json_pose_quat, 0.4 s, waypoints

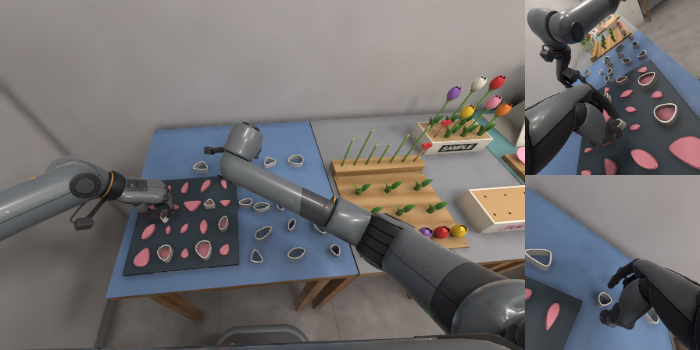R 610 33 59, -1 0 -100, 100 -10 -1, 27, tips 16 17 123, 26 76 125, 6 44 75, -13 40 66. L 431 252 70, 2 0 -100, -33 95 -1, 4, tips 17 -32 124, 25 -60 125, 6 -44 66, -13 -42 58. Base. Head -2 52. Camera 125 -2 617, 61 -2 -79, -3 -100 0
{"right": {"position": [0.610, 0.033, 0.059], "rotation": [0.002, -0.741, -0.671, 0.003], "gripper": 0.027, "thumb": [0.016, 0.017, 0.123], "index": [0.026, 0.076, 0.125], "middle": [0.006, 0.044, 0.075], "ring": [-0.013, 0.040, 0.066]}, "left": {"position": [0.431, 0.252, 0.070], "rotation": [0.008, -0.165, 0.986, -0.003], "gripper": 0.004, "thumb": [0.017, -0.032, 0.124], "index": [0.025, -0.060, 0.125], "middle": [0.006, -0.044, 0.066], "ring": [-0.013, -0.042, 0.058]}, "base": [0.000, 0.000, 0.000], "head": [-0.030, 0.909]}

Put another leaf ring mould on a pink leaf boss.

{"right": {"position": [0.618, 0.029, 0.051], "rotation": [0.002, -0.756, -0.655, 0.003], "thumb": [0.017, 0.016, 0.123]}, "left": {"position": [0.411, 0.251, 0.060], "rotation": [0.004, -0.090, 0.996, 0.000], "gripper": 0.000, "thumb": [0.019, -0.036, 0.123], "index": [0.025, -0.054, 0.123], "middle": [0.006, -0.044, 0.067], "ring": [-0.013, -0.042, 0.059]}, "head": [-0.033, 0.908]}
